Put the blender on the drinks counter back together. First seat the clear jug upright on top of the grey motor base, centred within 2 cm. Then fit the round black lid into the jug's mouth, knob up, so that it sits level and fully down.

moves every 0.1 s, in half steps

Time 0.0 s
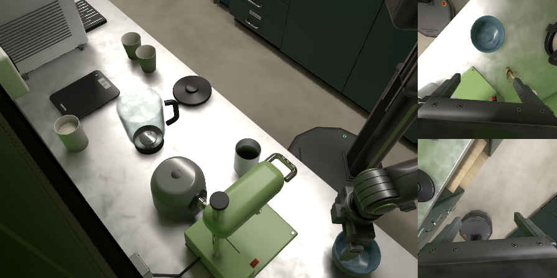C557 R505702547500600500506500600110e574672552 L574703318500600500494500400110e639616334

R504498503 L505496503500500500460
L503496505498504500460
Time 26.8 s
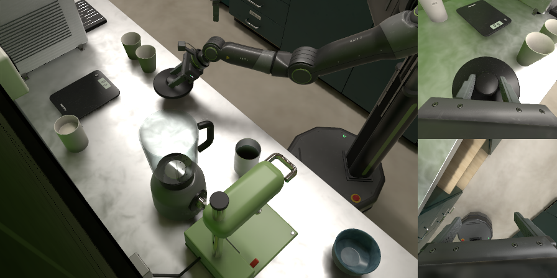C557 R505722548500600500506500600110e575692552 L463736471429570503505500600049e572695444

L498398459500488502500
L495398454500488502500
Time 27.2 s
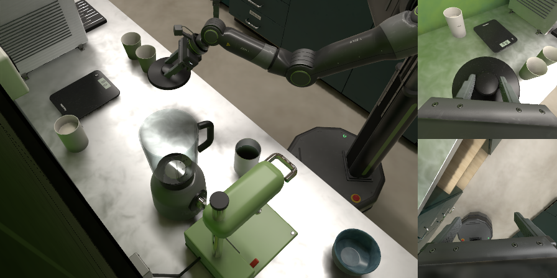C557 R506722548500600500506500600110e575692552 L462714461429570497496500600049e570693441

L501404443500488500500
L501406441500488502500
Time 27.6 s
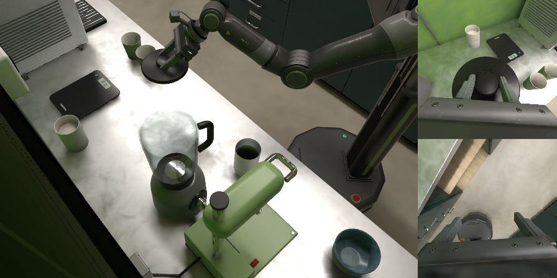C557 R506722548500600500506500600110e575692552 L462694448429569491487500599049e564688434

L504414429500490500500
L506416428500490500500
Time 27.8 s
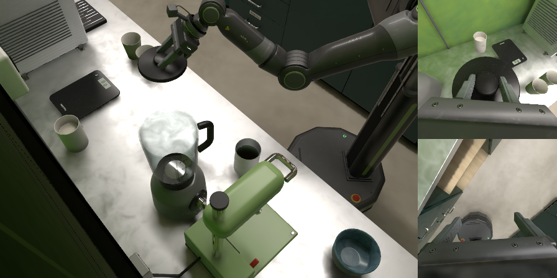C557 R505722548500600500506500600110e575692552 L461684440429570488483500599049e561684429

L507420424500492500500
L508426420500492500500
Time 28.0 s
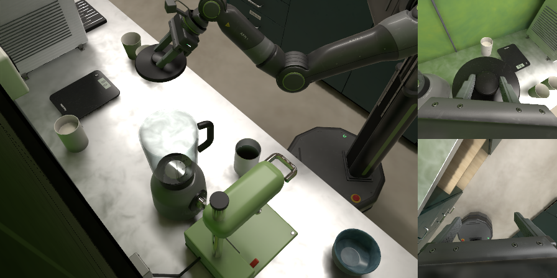C557 R505722548500600500506500600110e575692552 L462675432430570486480500598049e558680423

L510430416500492500500
L513434413500494500500
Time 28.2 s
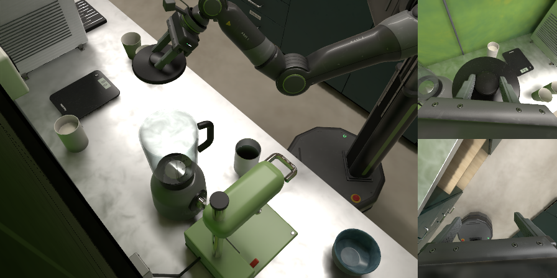C557 R505722547500600500506500600110e575692552 L462668423430570483477500597049e556676416

L514438411500494502500
L516446407500494502500
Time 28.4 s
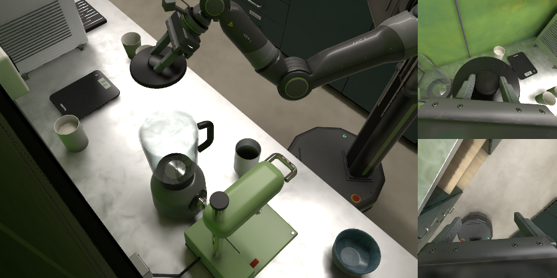C557 R505722547500600500506500600110e575692552 L464661412430569482475500597049e555672409

L519454404500496500500
L520460400500496500500
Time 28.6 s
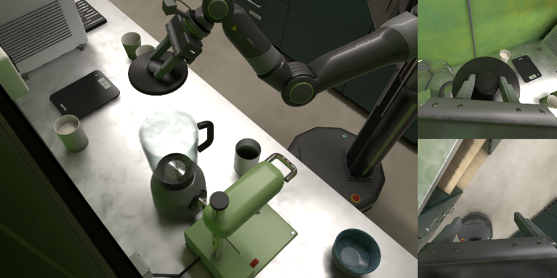C557 R505722547500600500506500600110e575692552 L465656402431570481473500596049e555668400

L522468398
L524482399500498500500
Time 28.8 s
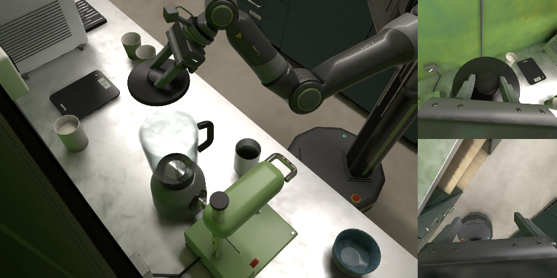C557 R505722547500600500506500600110e575692552 L467652390431570480472500596049e557665392

L526494399
L524504409500498500500
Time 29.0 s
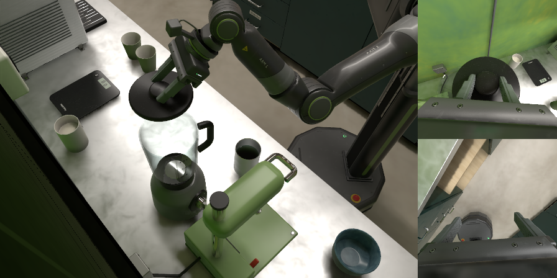C557 R505722547500600500506500600110e575692552 L469652379431570480472500596049e561663383

L524516421
L517522446498498500500
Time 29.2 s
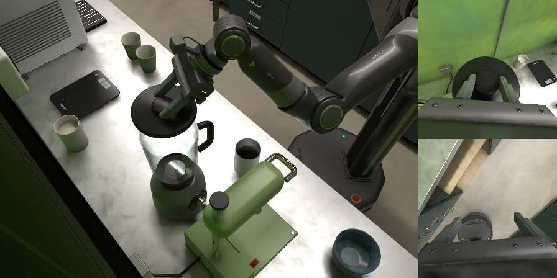C557 R505722547500600500506500600110e575692552 L472654369431570480471499596049e565663376

L512524470
L508514489500498500500
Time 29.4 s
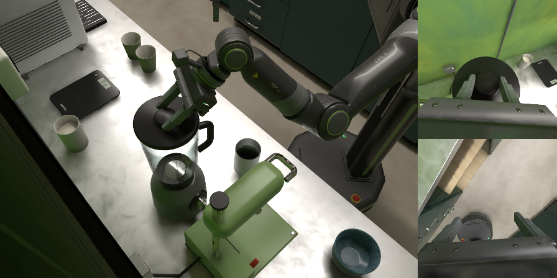C557 R505722547500600500506500600110e575692552 L473657365432570479470500596049e567665373

hold
hold
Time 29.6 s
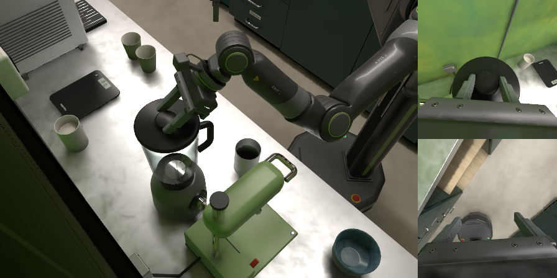C557 R505722547500600500506500600110e575692552 L473657365432570479470500595049e567665373

hold
hold
hold
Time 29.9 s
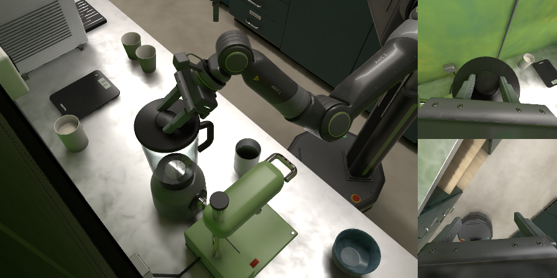C557 R505722547500600500506500600110e575692552 L473657365432570479470500595049e567665373

L501498504
L501498506
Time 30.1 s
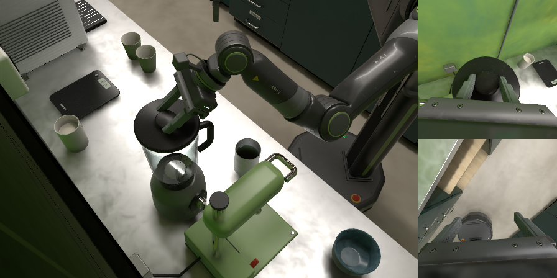C557 R505722547500600500506500600110e575692552 L473658365432570479470500595049e567665373

hold
hold
